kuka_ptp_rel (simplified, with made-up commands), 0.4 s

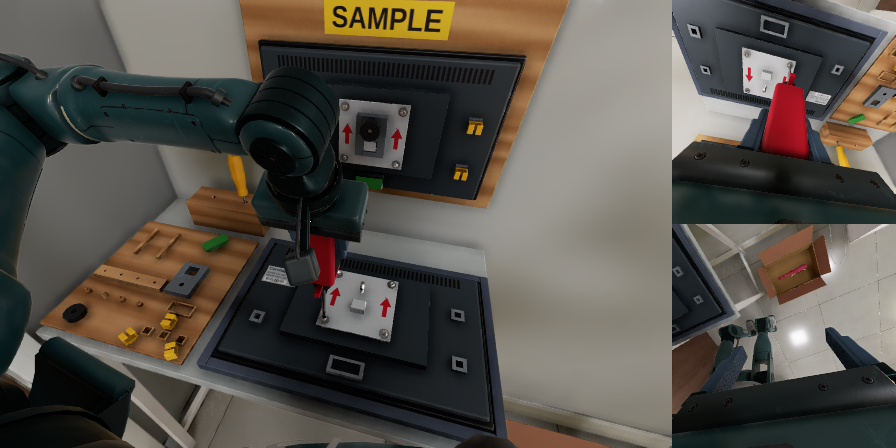R joints 107 78 -74 126 -67 114 -127, 304 -325 317, 0 0 -100, 0 -100 0, 110. L joints 100 50 -86 136 83 -96 94, 369 170 235, 34 6 -94, -17 98 1, 42. Torso joints 394. Base. Head 24 41. Camera 105 34 530, 69 31 -66, 41 -91 0

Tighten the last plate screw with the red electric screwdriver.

R: PTP_REL {A1 0.01, A2 -0.05, A3 0.00, A4 -0.04, A5 0.01, A6 0.02, A7 0.02}
L: PTP_REL {A1 -0.18, A2 0.06, A3 -0.13, A4 -0.09, A5 -0.28, A6 0.14, A7 -0.14}
L: GRIP(31.4)
